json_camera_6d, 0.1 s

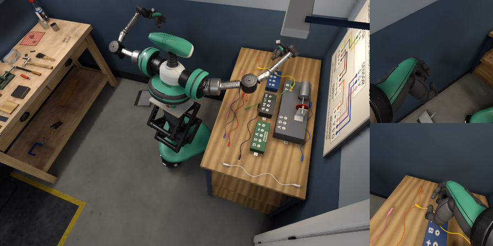R 609 -464 1538, -35 31 88, 39 -81 44, 9, tips 17 30 106, 18 64 108, 7 44 74, -10 40 66, -22 39 60. L -177 -774 1765, 37 63 68, -53 75 -40, 9, tips 17 -30 106, 18 -64 108, 6 -43 74, -10 -40 66, -22 -39 60. Base. Camera 1347, -11 -49 -86
{"right": {"position": [0.609, -0.464, 1.538], "rotation": [-0.849, -0.503, -0.164, 0.393, -0.808, 0.439], "gripper": 0.009, "thumb": [0.017, 0.030, 0.106], "index": [0.018, 0.064, 0.108], "middle": [0.007, 0.044, 0.074], "ring": [-0.010, 0.040, 0.066], "little": [-0.022, 0.039, 0.060]}, "left": {"position": [-0.177, -0.774, 1.765], "rotation": [0.761, 0.214, -0.613, -0.530, 0.750, -0.396], "gripper": 0.009, "thumb": [0.017, -0.030, 0.106], "index": [0.018, -0.064, 0.108], "middle": [0.006, -0.043, 0.074], "ring": [-0.010, -0.040, 0.066], "little": [-0.022, -0.039, 0.060]}, "base": [0.000, 0.000, 0.000]}

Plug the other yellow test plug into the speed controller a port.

{"right": {"position": [0.609, -0.463, 1.537], "rotation": [-0.850, -0.501, -0.164, 0.392, -0.809, 0.437], "gripper": 0.009, "thumb": [0.018, 0.030, 0.107], "index": [0.018, 0.064, 0.108], "middle": [0.007, 0.044, 0.074], "ring": [-0.010, 0.040, 0.066], "little": [-0.021, 0.039, 0.060]}, "left": {"position": [-0.177, -0.774, 1.764], "rotation": [0.761, 0.216, -0.612, -0.530, 0.750, -0.395], "gripper": 0.009, "thumb": [0.017, -0.030, 0.106], "index": [0.018, -0.064, 0.108], "middle": [0.006, -0.043, 0.075], "ring": [-0.010, -0.040, 0.066], "little": [-0.021, -0.039, 0.060]}, "base": [0.000, 0.000, 0.043]}
